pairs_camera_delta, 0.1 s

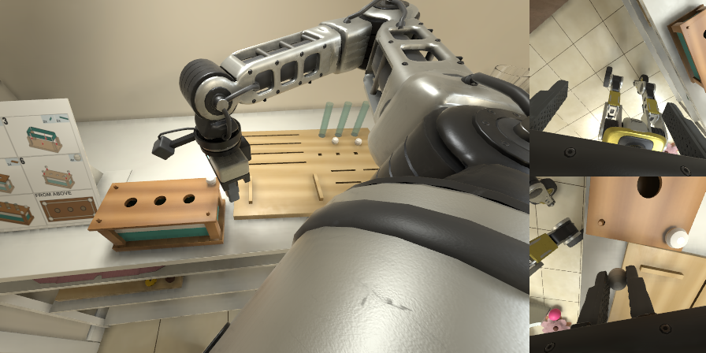R -69 28 423, 1 66 75, -47 -66 59, 20. L -358 50 62, 0 67 74, 65 -56 51, 110. Base. Head -49 48. Camera 1334, 0 -67 -74

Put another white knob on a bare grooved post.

R: position x=-39 y=+16 z=-20 rotation rx=+0.0 ry=+0.3 rz=+1.1 grip=-20 | L: position x=+0 y=+0 z=+0 rotation rx=+0.0 ry=+0.0 rz=+0.0
